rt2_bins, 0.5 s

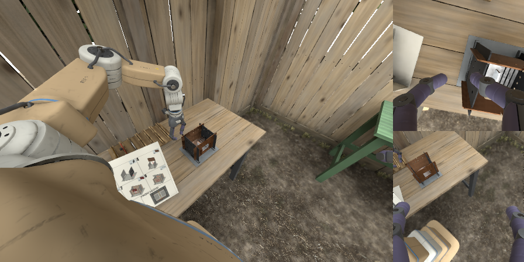R 363 -169 554, 49 47 -73, 62 -78 -8, 126, tips 0 -74 146, 0 74 147. L 401 399 198, 0 3 -100, 100 5 0, 30, tips 0 24 146, 0 -23 147. Base. Head 36 46. Camera 81 48 712, 56 41 -72, 59 -81 0

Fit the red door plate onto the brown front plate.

0 128 129 128 128 128 128 0 128 128 128 128 128 128 82 201 110 93 129 187 194 128 128 128 128 128 128 128 128 128 128 128
